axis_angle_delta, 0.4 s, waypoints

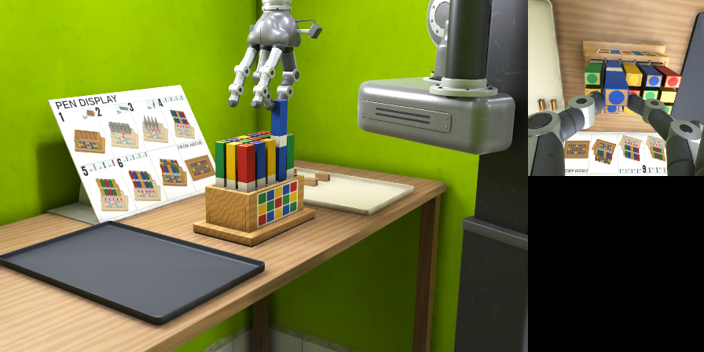R 453 125 276, -3 3 -100, -37 93 4, 24, tips 0 -25 176, 30 108 170, 0 22 178, -30 105 171. Base. Camera -644 863 433, 82 -53 -24, -54 -84 0

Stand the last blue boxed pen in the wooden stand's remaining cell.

position: 0.1 0.0 -0.8; rotation: 0.27 -0.83 -0.50 0.1; gripper: 0.9; thumb: 0.0 0.4 -0.1; index: 0.0 0.0 0.0; middle: 0.0 -0.6 -0.3; ring: 0.0 0.0 0.0
base: 0.0 0.0 0.0
